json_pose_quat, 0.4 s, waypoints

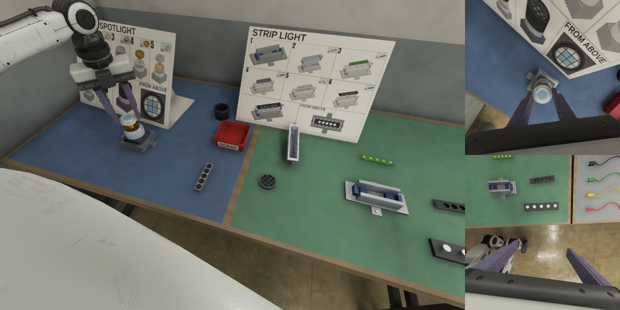R 351 -420 256, 0 0 -100, 0 -100 0, 128. L 413 539 103, 0 0 -100, 82 -58 0, 47. Base. Head 28 50. Camera 138 36 496, 57 30 -77, 47 -88 0
{"right": {"position": [0.351, -0.420, 0.256], "rotation": [0.000, -1.000, 0.000, 0.000], "gripper": 0.128}, "left": {"position": [0.413, 0.539, 0.103], "rotation": [0.001, 0.888, 0.459, 0.000], "gripper": 0.047}, "base": [0.000, 0.000, 0.000], "head": [0.487, 0.873]}

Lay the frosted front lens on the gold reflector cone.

{"left": {"position": [0.412, 0.539, 0.094], "rotation": [0.001, 0.889, 0.458, 0.000], "gripper": 0.038}}
